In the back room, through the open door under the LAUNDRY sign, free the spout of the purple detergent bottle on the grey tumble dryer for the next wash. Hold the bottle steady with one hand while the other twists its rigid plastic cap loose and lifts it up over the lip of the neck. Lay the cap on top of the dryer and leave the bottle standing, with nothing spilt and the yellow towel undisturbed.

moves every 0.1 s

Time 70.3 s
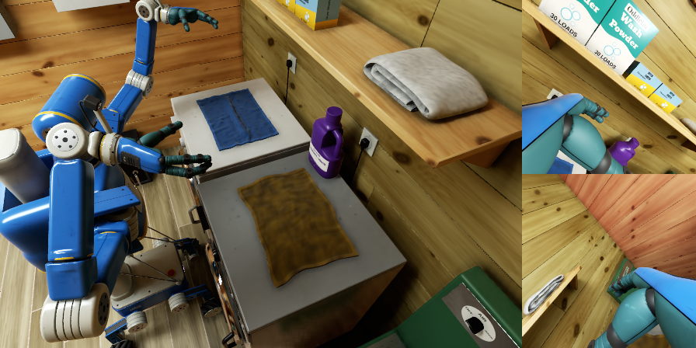C548 R463607365578516561559515421096t515488623i521606624m504606625e411651295 L446614528562518423424490436096t515512623i521394624m504394625e365680544

R499499499 L499499499
B500496499
B501486498
B503472496
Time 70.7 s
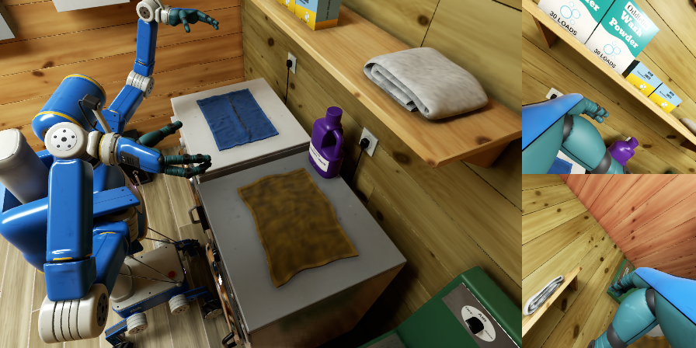C548 R463606364578516560559514420096t515488623i521606624m504606625e411651293 L447614526561517423423490437096t515512623i521394624m504394625e366680542

B504458495
B505448493
B506443492
B506440492
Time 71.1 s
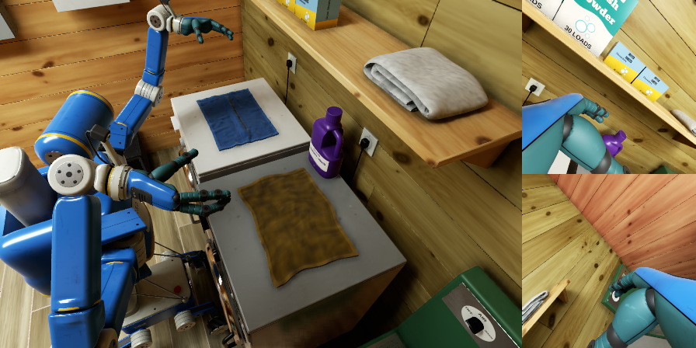C548 R476607339579516559557515419096t515488623i521606624m504606625e422652273 L463614501559518422422490438096t515512623i521394624m504394625e381680523

B505442492
B505447492
B505455493
B503466495
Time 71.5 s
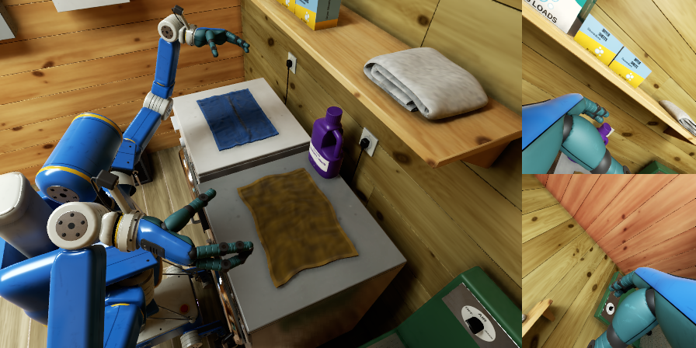C548 R486607316580516557555515418096t515488623i521606624m504606625e429651252 L477613479558518420421490440096t515512623i521394624m504394625e395680502

B502479497
B501492499
hold
L495500508
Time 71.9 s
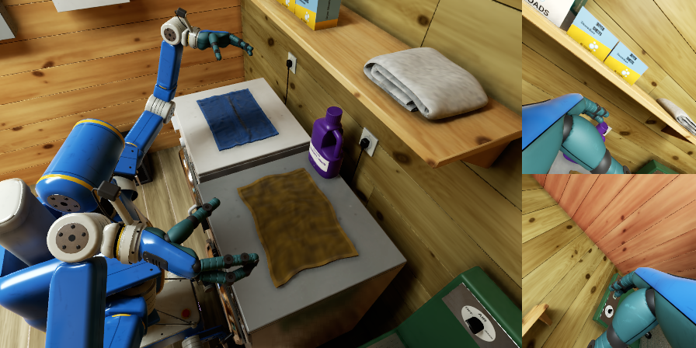C548 R486607314581516557555515418096t515488623i521606624m504606625e430650247 L478614477558518420420490440096t515512623i521394624m504394625e398681497

hold
hold
hold
hold
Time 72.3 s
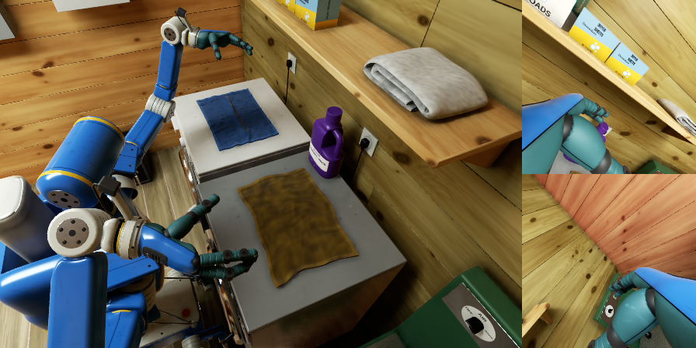C548 R487607314581516557555515418096t515488623i521606624m504606625e431651247 L479614477558518420420490440096t515512623i521394624m504394625e398680497

hold
hold
hold
hold
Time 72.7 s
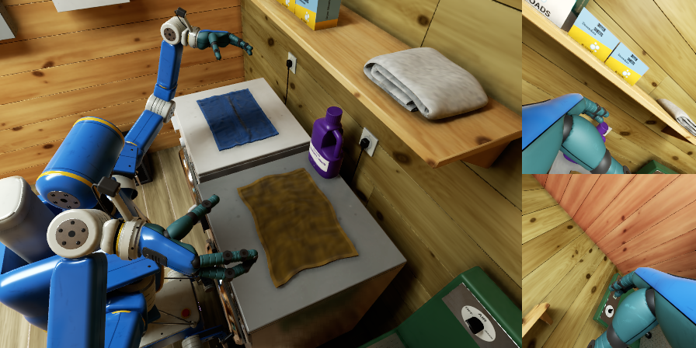C548 R487607314581516557555515418096t515488623i521606624m504606625e431651246 L478614477558518420420490440096t515512623i521394624m504394625e398680497

R499498499 L499498499
R499495499e500496500 L499494499e500496500
R499488499e501489500 L499488499e500489500
R498481499e501482500 L498480499e500482500
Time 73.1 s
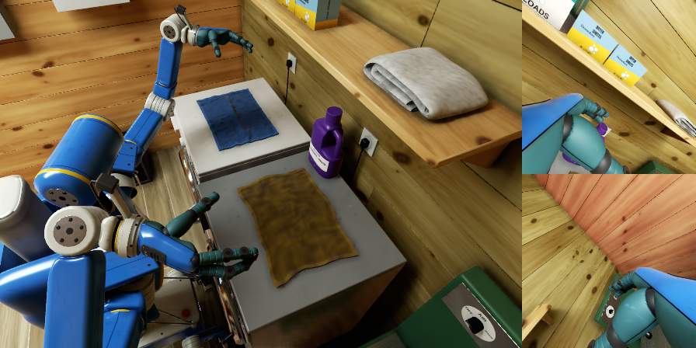C548 R487604314581516557555515418096t515488623i521606624m504606625e431649247 L479611477558518420420490440096t515512623i521394624m504394625e398678497

R498474499e496476501 L498474499e501476500
R498471500e492473502 L498470499e503473499
R499474500e495475501 L499474499e502476499
R499476500e499477500 L499476500e501477500
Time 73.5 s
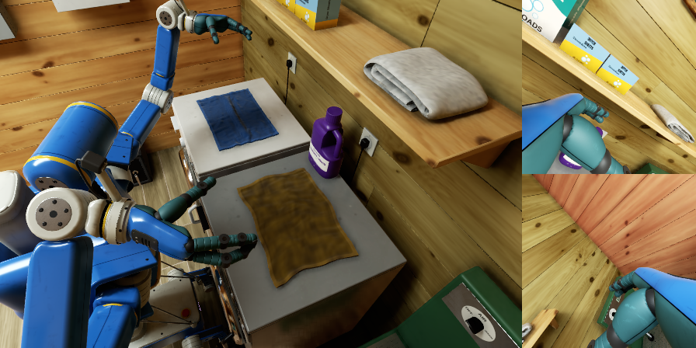C548 R486594314581516557555515418096t515488623i521606624m504606625e429639247 L478600477558518420420490440096t515512623i521394624m504394625e399668497

R499476499e501478500 L500477500e500478500
R499476499e501478500 L499476500e500478500
R499478499e501479500 L498477499e500479500
R499478499e501479500 L498478499e500480500
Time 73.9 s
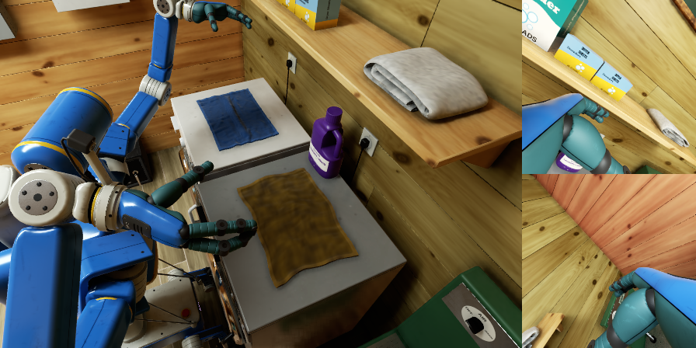C548 R487585314581516557555515418096t515488623i521606624m504606625e429630247 L478592477558518420420490440096t515512623i521394624m504394625e399659497

R498478499e501479500 L499478499e500479500
R498478499e500478500 L499478499e500479500
R499478500e501478500 L499477500e500478500
R499480500e504480499 L499480500e499481500
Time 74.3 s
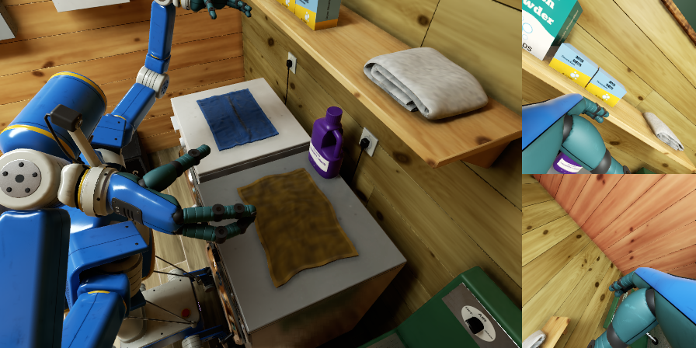C548 R487576314581516557555515418096t515488623i521606624m504606625e429622247 L478583477558518420420490440096t515512623i521394624m504394625e399651497

R499486499e509486499 L499486499e498486501
hold
hold
hold
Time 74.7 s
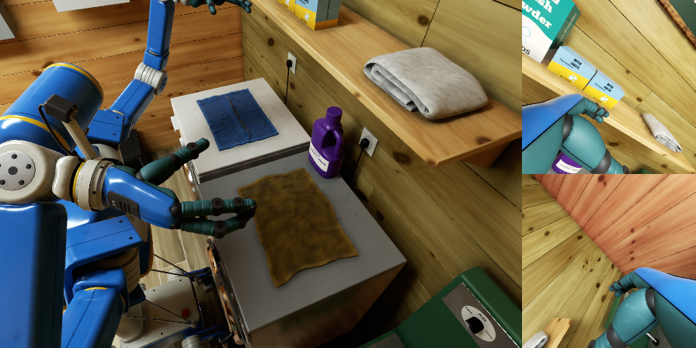C548 R487574314581516557555515418096t515488623i521606624m504606625e432618247 L479581477558518420420490440096t515512623i521394624m504394625e398648497

hold
hold
R503502503500499500500t500508501i500493501m500492500e497500499 L500501499t500492501i500507501m500508500
R509507506500498500500t500512501i500488501m500488500e495501498 L502504499501500500500t500497501i500503501m500501500
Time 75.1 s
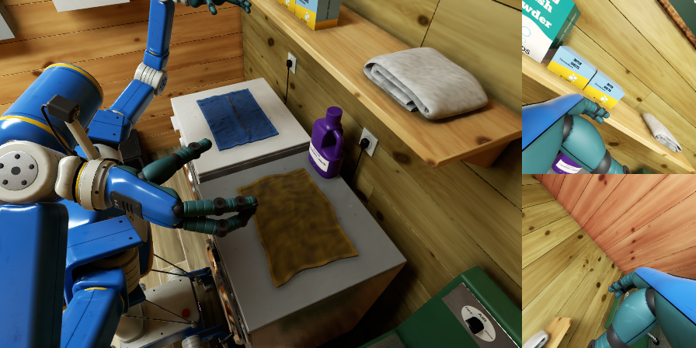C548 R488575315580516558556515418093t515493624i521601625m504602625e431618246 L479582477558518420420490440094t515508624i521399625m504398625e398648497

R516513510499497500500t500513501i500486501m500488500e501504498 L504508499t500486503i500509502m500507500
R521517513499496499500t500512500i500489500m500488500e505505498 L505511499501500500500t500494500i500505500
R528522518499494499500t500512500i500489500m500488500 L507515499501500501500t500497500
R533525521499493500500t500512500i500490500m500488500 L508517499502500501500t500501499i500501499m500504500
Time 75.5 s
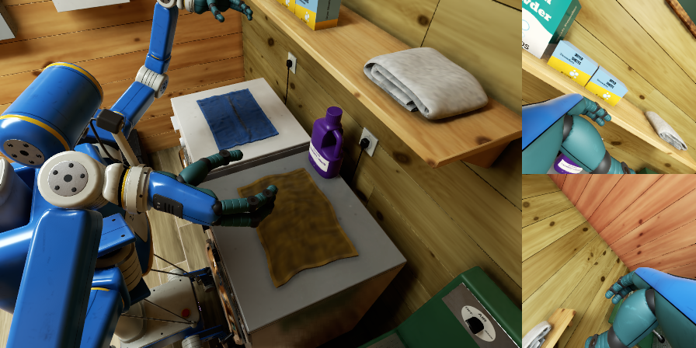C548 R497583321576516563561513422062t515508624i521585626m504586625e432620246 L481587477557519420420490440083t515501625i521405626m504403625e398651498

R536528523498493500500t500502500i500501500m500499500 L509521498503500501500t500496500i500503500
R537528523498493499500t500508500i500496500m500498500 L511524498t500482501i500511501m500507500
R537529524499493499500t500503500i500496500m500495500 L513527498503501501500t500497500i500503500m500502500
R537529524499493500500t500503500i500496500m500495500 L514528498503501501500t500505499i500497499m500499500
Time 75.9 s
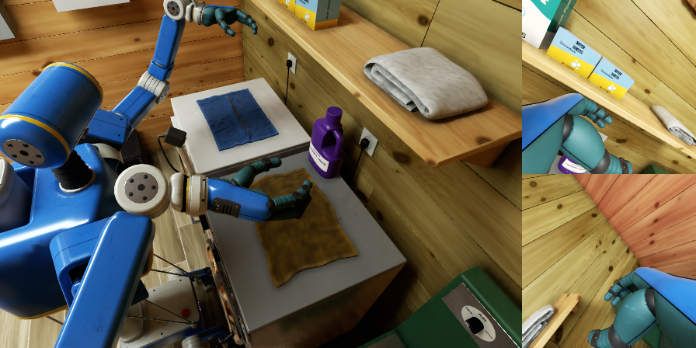C548 R512595331570517569569511428050t515515625i521580626m504580625e435620246 L486598476557523421420492440069t515493626i521411626m504407625e398657498

R537530525498492500500t500499500m500499500 L514529497503501501500i500494499m500498500
R537530525498492499500t501511498i500492499m500497499 L514530497503500501500
R536530525499493499500t500502500i500497500m500498500 L515530498503500501500
R534530526499493499500t500508499i500494499m500495499 L516529498503500501500
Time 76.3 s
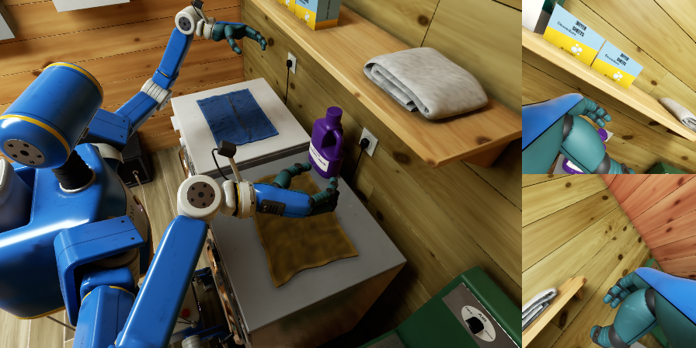C548 R527607342562519576576509435041t516520624i521575625m504578625e448623249 L493610475556527422420493440079t515500624i521406625m504406625e398664497

R533530527499493499500t499496500i500502500m500499500 L517528499503500501500t500501500
R532531529499493499500t500496500 L518528499503500501500
R530531530498493500500 L519527500503501501500
R528531532498492499500 L521526500503501501500
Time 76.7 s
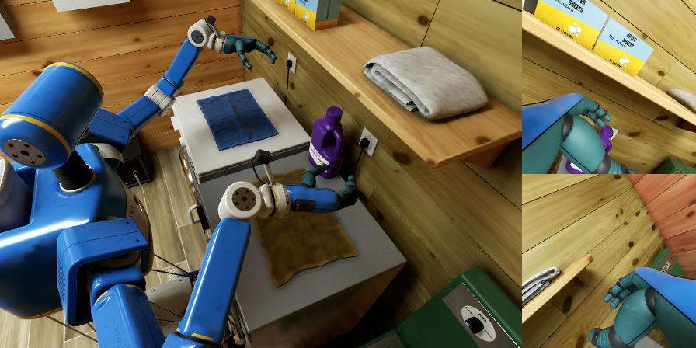C548 R540620354555520581582507443045t515517624i521577625m504577625e463631254 L500622475555531423420494441080t515501624i521406625m504406625e399670495

R527532533499492499500 L522524500503500501500
R525533534499493499500m500501500 L523523501503500501500
R523532535499493499500 L524522501503500501500
R521532536498493499500e528523525 L525521502503500501500
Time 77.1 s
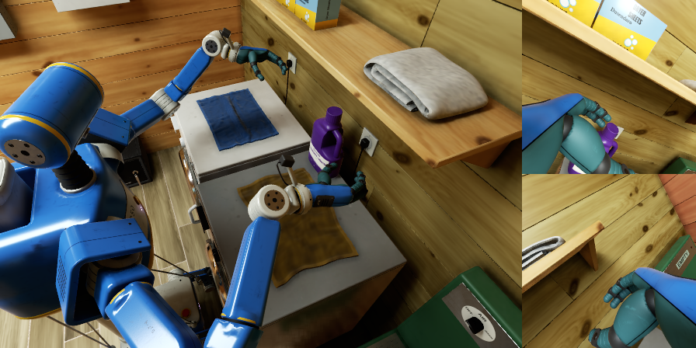C548 R550634368546521586588505452046t515516624i521577625m504577625e477642263 L510632476554535424420495441080t515501624i521406625m504406625e404673493

R520532537498493500500e526524526 L526520502503500501500
R518531538499493500500e524524527 L526520502503500501500
R516533539499492500500 L527518503503500501500
R514533539499492499500 L528517503503500501500
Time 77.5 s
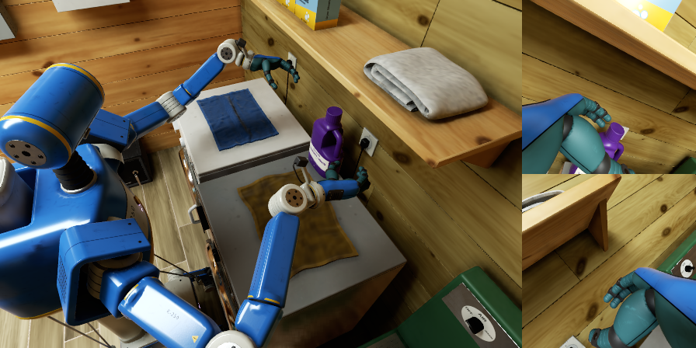C548 R557648384537523590592504461046t515516624i521577625m504577625e486651273 L522641477553539425419496441080t515501624i521406625m504406625e410674490

R513533539499493499500 L529515503503500501500
R512533540498493499500 L530515503503500501500
R511532540498493499500 L530514503503500501500
R510532540499493499500 L530515504504500501500
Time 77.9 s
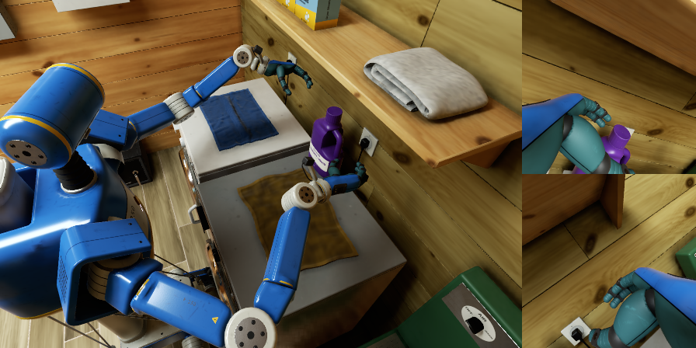C548 R562661400528525593596502471046t515516624i521577625m504577625e493660286 L534647479552543426419497441080t515501624i521406625m504406625e419673486

R509532541499493500500 L530514504504500501500
R509533541498493500500 L530513503503500501500
R509532542498493499500 L528512503503499500500
R509532541499493499500 L526512503503499500500
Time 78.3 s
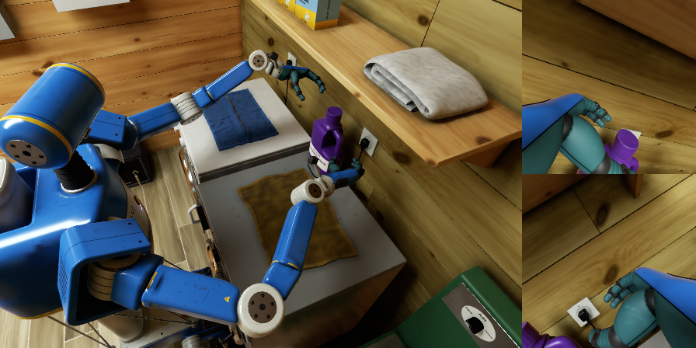C548 R566675417518527595598501481046t515516624i521577625m504577625e497668300 L546653480552547428419499441080t515501624i521406625m504406625e428669480

R509530540499493499500 L522510503502500501500
R509529538499493499500 L519508502502500501500
R507525533499494500500 L516506502
R506521528499495500500e497511536 L513506501502499500500
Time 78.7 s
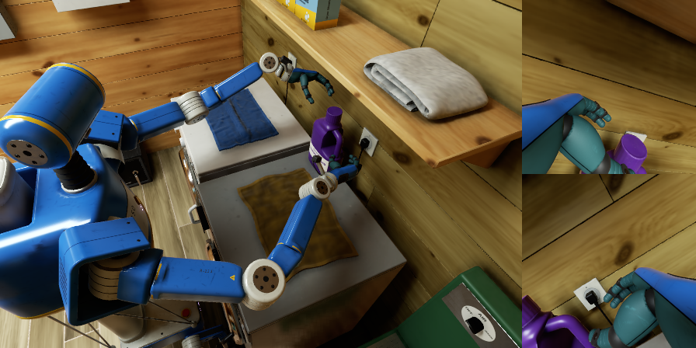C548 R569687432509528595600501490046t515516624i521577625m504577625e498673316 L554657482551549429419500441080t515501624i521406625m504406625e435664474

R504515521499497499500e496512530 L509504500
R502512514499498500500e497508523 L506502499501500500500
R501505507 L503501499
R500500502
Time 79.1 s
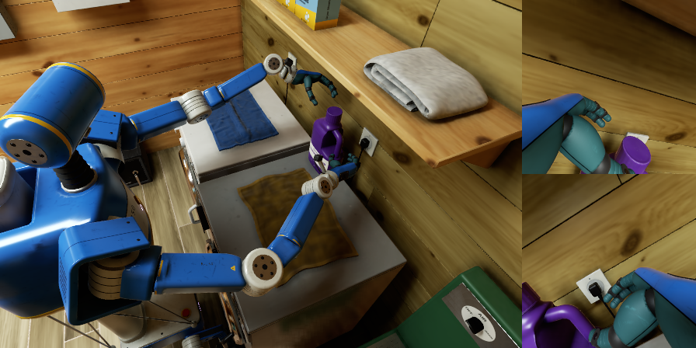C548 R571691438507529595600500493046t515516624i521577625m504577625e497676324 L557659482551550430419500442080t515501624i521406625m504406625e439661471

hold
hold
hold
hold
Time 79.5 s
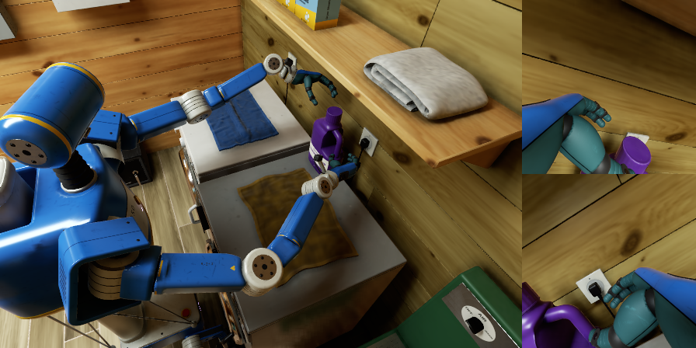C548 R571691438507529595600500493046t515516624i521577625m504577625e497676325 L557659482551550430419500441080t515501624i521406625m504406625e439661471

R498497498 L497497498
hold
R498497498 L497497498
hold
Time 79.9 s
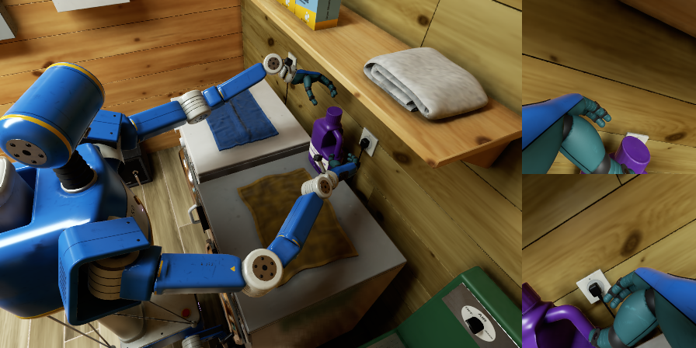C548 R570691437507529595600500493046t515516624i521577625m504577625e497676324 L557659482551550430419500441080t515501624i521406625m504406625e438661472

hold
R499499502 L500500497
R499500505 L501501494
R498502511 L504504490
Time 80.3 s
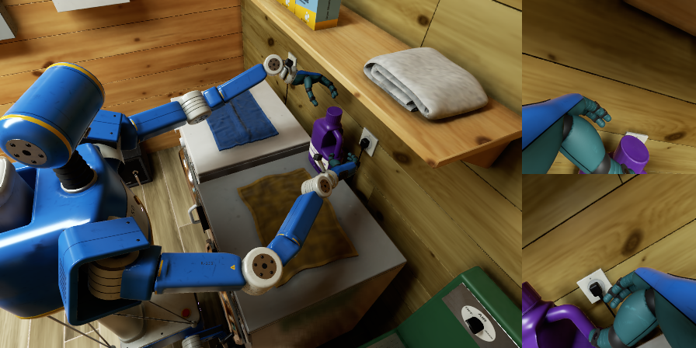C548 R571691439507529595600500493046t515516624i521577625m504577625e496676325 L557659481551550430419500441080t515501624i521406625m504406625e439661471

R498504516 L506507487
R499506521 L509510483
R500506524500500499500 L511512481
R500505523 L511511482
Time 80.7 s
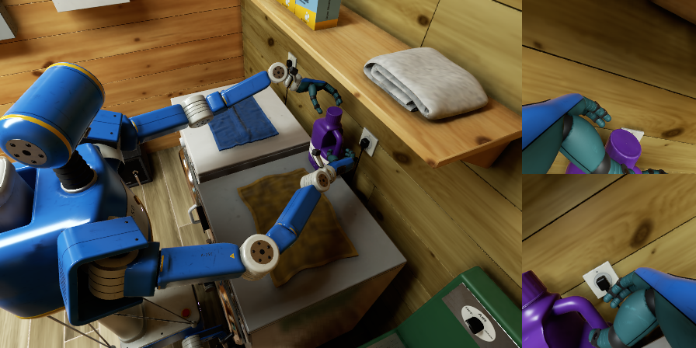C548 R571694448507529595600500493046t515516624i521577625m504577625e495676334 L562664475551550430419500442080t515501624i521406625m504406625e441663468

R500504519 L509508485
R500503513 L505505488
R499501508 L502503491501500500500
R498500503 L500501495
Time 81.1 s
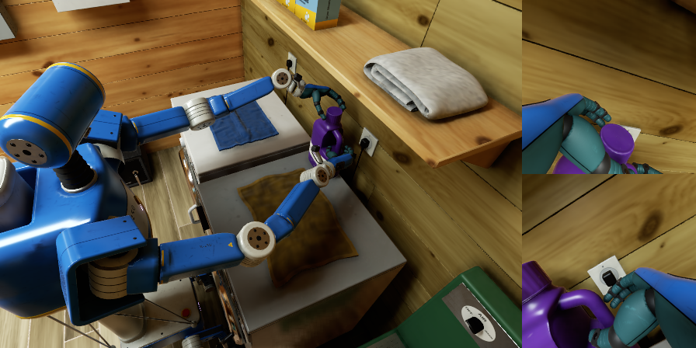C548 R571696453507529595600500493046t515516624i521577625m504577625e493676343 L564667471551550430419500442080t515501624i521406625m504406625e443664466

hold
hold
hold
hold
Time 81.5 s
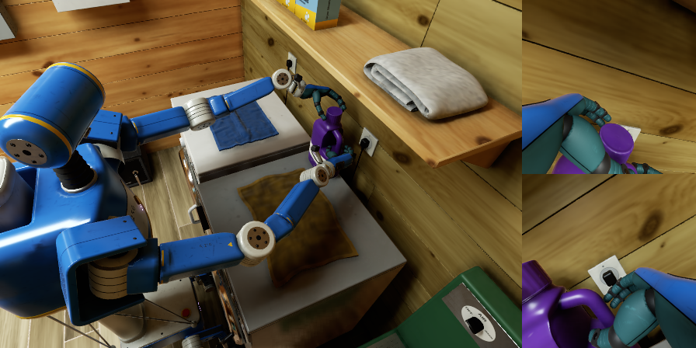C548 R571696453507529595600500493046t515516624i521577625m504577625e492676343 L565667471551550430419500442080t515501624i521406625m504406625e443664465

Rt500505500i500495500m500496500
hold
Ri500495500m500496500
Rt500504500i500495500m500496500
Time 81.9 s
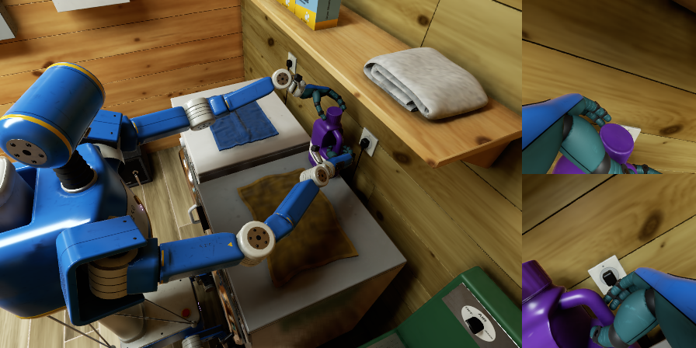C548 R571696453507529595600500493036t516521624i521571625m504573625e492676343 L564667471551550430419500442080t515501624i521406625m504406625e443664465

Ri500495500m500496500
Rt500503500i500495500m500496500
Rt500503500i500495500m500496500
Rt499503500i500495500m500496500
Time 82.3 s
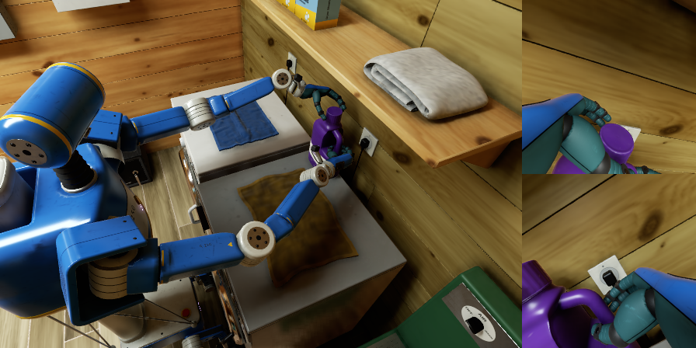C548 R571696453507529595600500493027t516524624i521566626m504568625e492676343 L564667471551550430419500442080t515501624i521406625m504406625e443664465

Rt499504500i500501500m500496500
Rt500504500i500501499m500496500
Rt500504500m500496500
Rt500504500m500501500
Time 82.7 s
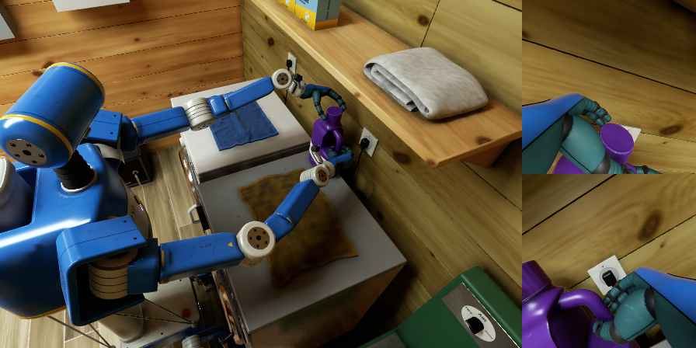C548 R571696453507529595600500493022t515528624i521567625m504565625e492676343 L565667471551550430419500442080t515501624i521406625m504406625e443664465

Rt500499500i500501500m500499500
Rt500503499i500499500m500498499
Rt501507498i500495499m500495499
Rt501511497i500493498m500495498
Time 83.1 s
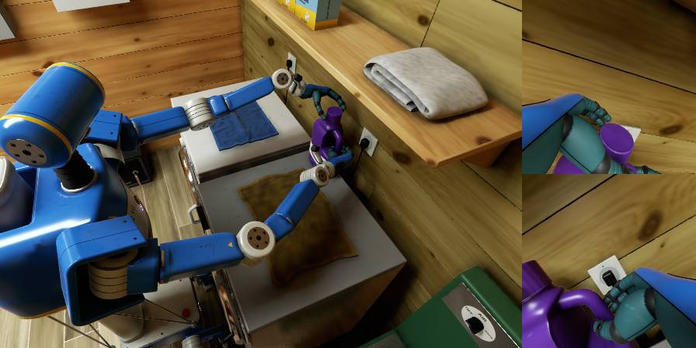C548 R571696453507529595600500493020t515529624i521565625m504565625e492676343 L565667471551550430419500442080t515501624i521406625m504406625e443664465

Ri500495499
hold
hold
L498499498t500488500i500513500m500512500
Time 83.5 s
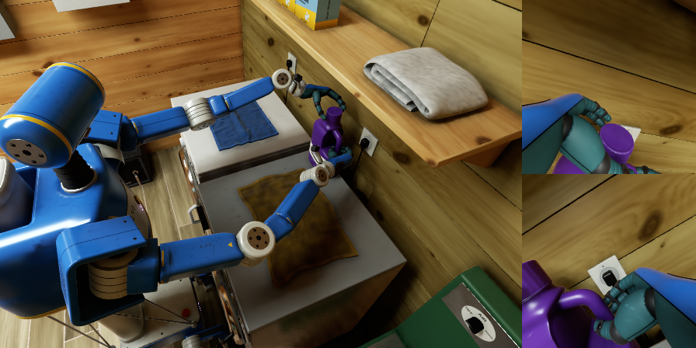C548 R571696453507529595600500493020t515530624i521565625m504565625e492676343 L564667471551550430419500442079t515500624i521406625m504406625e443664465

R499498500 L498501498
Lt500489500i500512500m500512500
L499500499t500490500i500511500m500512500
Lt500490500i500500501m500505500
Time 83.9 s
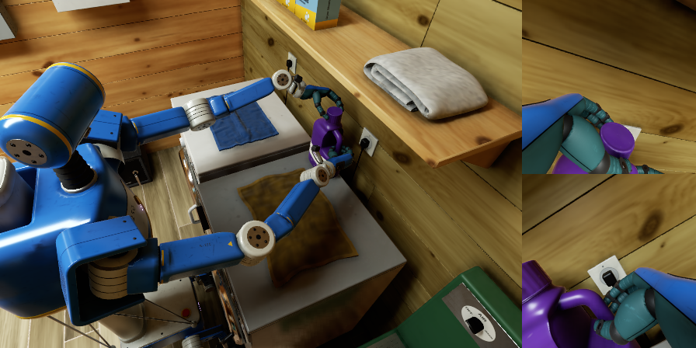C548 R572696453507529595600500493020t515530624i521565625m504565625e492676344 L565668471551550430419500441053t515489625i521420626m504420626e443665465

Lt500496500i500503500m500501500
L497499498t501485498i500510498m500503498
L498499498500499500500t502474495i499517496m500508497
L498497499500495500500t502472494i499519496m500510497
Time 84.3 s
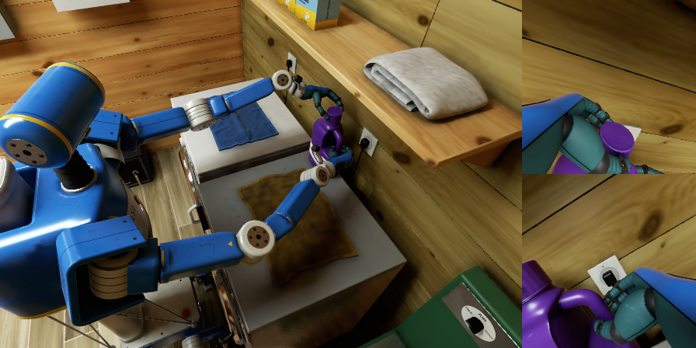C548 R572696453507529595600500493020t515530624i521565625m504565625e492675344 L565668471551550430419500441051t516487624i521421625m504420625e443665465

L497494499500489500500t501471494i499521496m500512498
L496493499500481500500t502471494
L496492498500474500500
R497497498t501508498i499493498m500493498 L495492496500468499500t505470494
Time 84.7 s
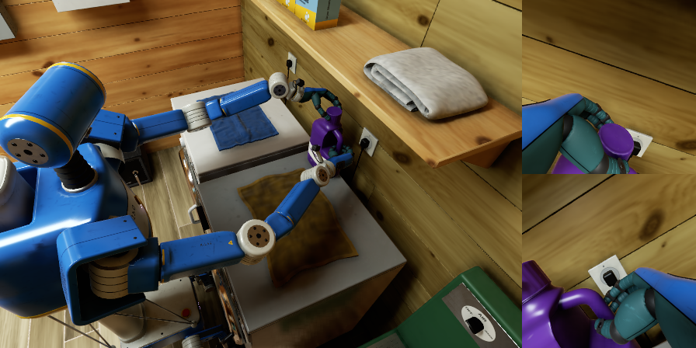C548 R572696454507529595600500493020t515532623i522567625m504567626e492675344 L565667471567552446438499422051t512488624i521423625m504422625e438670469

L496492494501464498500
L497492494501461498500e511505483
L498492494501461498500t507468494i499517497e519498474
L498492494501461498500e526491466
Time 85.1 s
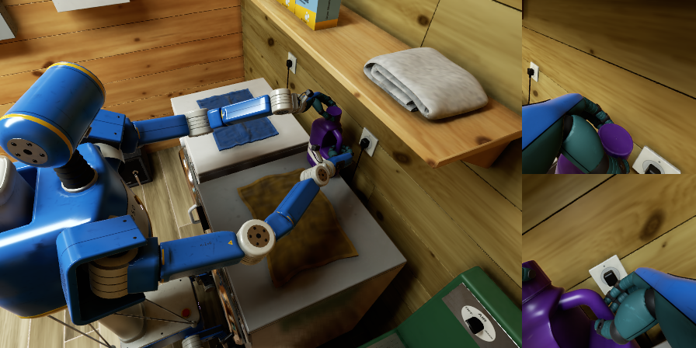C548 R571696454507529595600500493020t515531624i521566625m504566626e492675344 L564667471585551485483499401050t513488624i520423625m503422625e441674465

L499492492501462498500e530483458
L499492492501464499500
L499492492501469499500
L498492494502476499500
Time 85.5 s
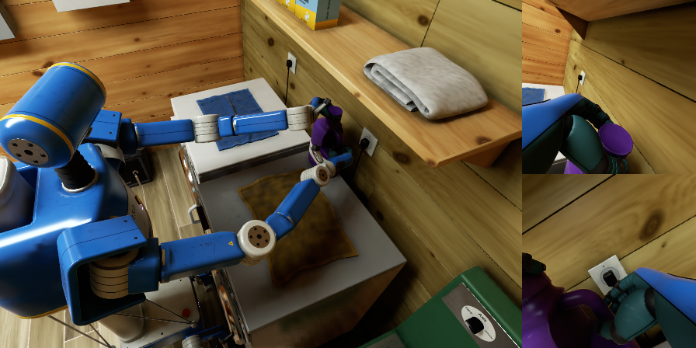C548 R572696454507529595600500493020t515530624i521565625m504565625e492675344 L565667470583551524528499404050t513487624i520422626m503421625e451667449

L498492495502483499500t507469493i500518496
L497492497501490500500
hold
hold
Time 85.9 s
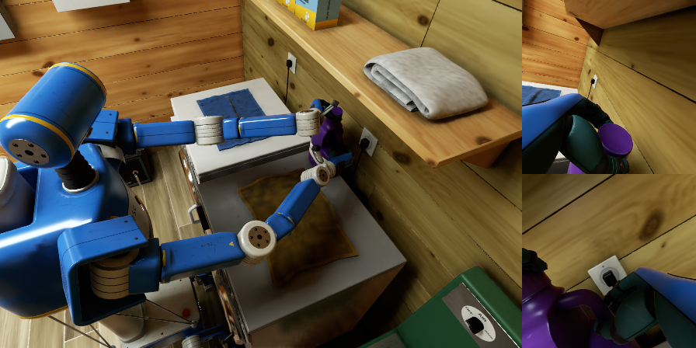C548 R572696454507529595600500493020t515530624i521565625m504565625e492675344 L565667470579551534539500408050t513487624i520422626m503421625e455661439

hold
hold
hold
R495497497 Lt508470494
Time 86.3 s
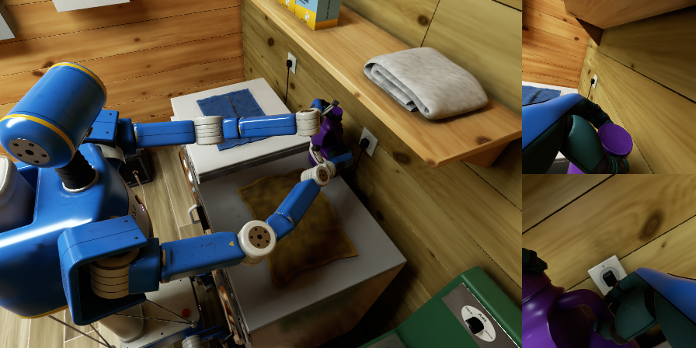C548 R572696454507529595600500493020t515530624i521565625m504565625e492675344 L565667470579551534539500408050t513487624i520422626m503421625e455661439

R494496496
hold
hold
Lt508471494i500518496
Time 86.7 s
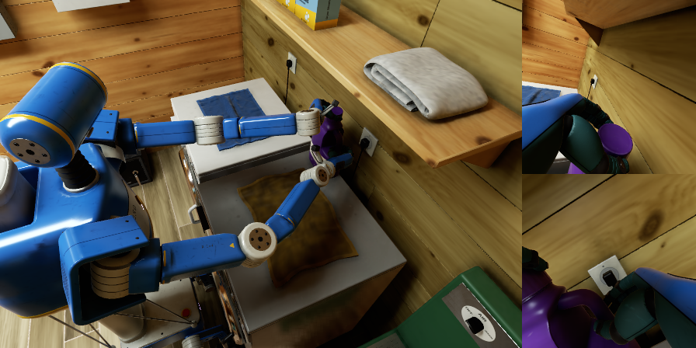C548 R571696453507529595600500493020t515530624i521565625m504565625e493676343 L565667470579551534539500408050t513487624i520422626m503421625e455661439

R496497497 L494494497t504486499i500509499m500505499
L494496497t500501500i500499500m500499500
L493497497t500502500i500498500m500498500
R496497498 L492499496500501500500t501503500i500496500m500496500
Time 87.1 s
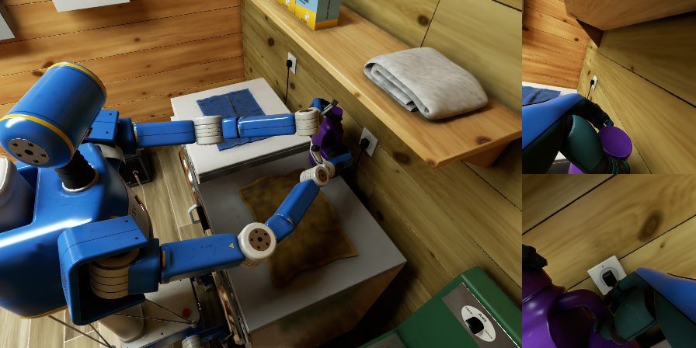C548 R571696453507529595600500493020t515530624i521565625m504565625e493676343 L564665470580550534539500408055t513490624i520420626m503419625e455661440

L492503498500505500500t501510500i500489500m500489500
L493503500500510500500t502521499i501480499m501480500
L495501504499518500500t502515500i501482499m501484500
L496500505499525501500i501491499
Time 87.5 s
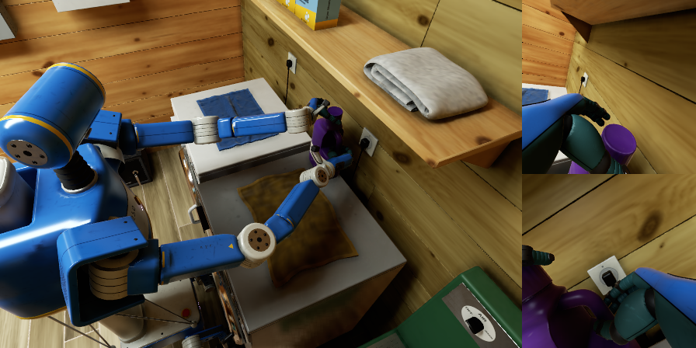C548 R571696453507529595600500493020t515530624i521564624m504564625e493676343 L563666469585550519522500402093t515508624i521400625m504401626e451668449

L497500506500532501500t501499500
L498499505500535500500e471516541
Re498502503 L499498505500537499500e473508538
Rt500510498i500496499m501496499 L499498505500537500500
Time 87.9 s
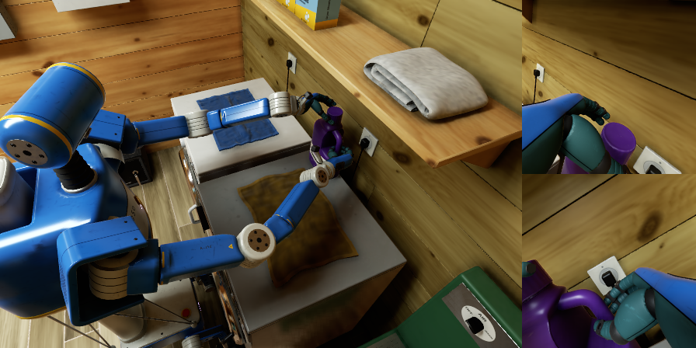C548 R571696453507529595600500493020t515530624i521564624m504564625e492676343 L563667469583551478475500403092t515507624i521399625m504400626e440675465

R496498500 L500499505500537500500
L501498505499537500500
L501498505499534500500
L501496504499531499500
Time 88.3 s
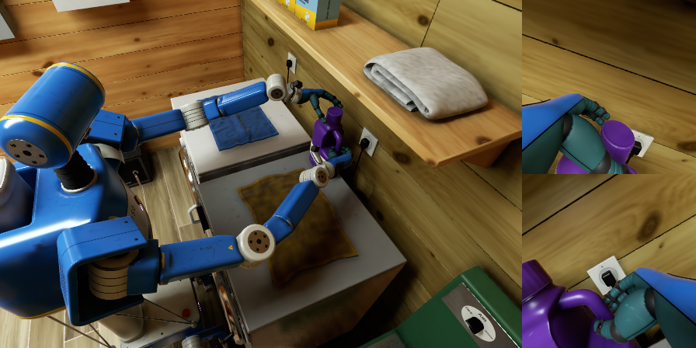C548 R571696452507529595600500493020t515530624i521565625m504565625e492677342 L563667470563551442433500426092t515507624i521399625m504400626e436671472

L501496502500524499500
L500497500500516499500
L499498498500509499500
L498499499
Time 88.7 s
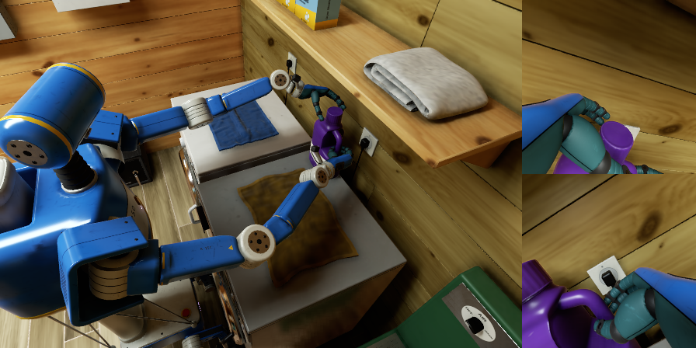C548 R571696452507529595600500493020t515530624i521565625m504565625e492677343 L563667470551550430419500441092t515507624i521399625m504400626e440666469

hold
hold
hold
L501500499t500487500i500514501m500511500
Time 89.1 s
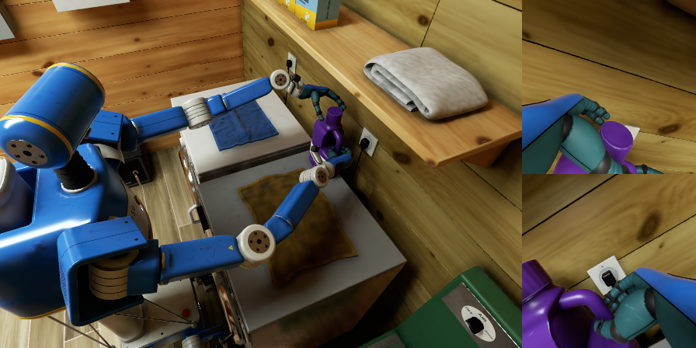C548 R571696452507529595600500493020t515530624i521565625m504565625e492677343 L563667470551550430419500441091t515506624i521400625m504400626e440665468

R498498501 L503501499
L503501499t500489500i500512500m500511500
R499498500 Lt500489500i500510500m500512500
L499499500t500488500i500511500m500512500
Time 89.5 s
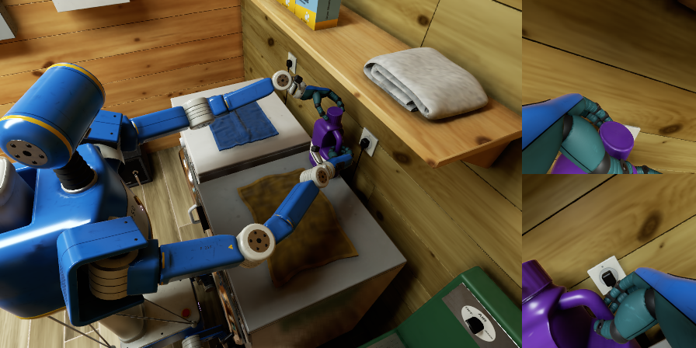C548 R571696453507529595600500493020t515530624i521565625m504565625e492677343 L565668470551550430419500441057t515490625i521417626m504417626e442664467

Lt500489500i500511500m500512500
Lt500498499i500502499m500501499
Lt500487498i500508498m500503498
Lt501475496i499515498m501507498
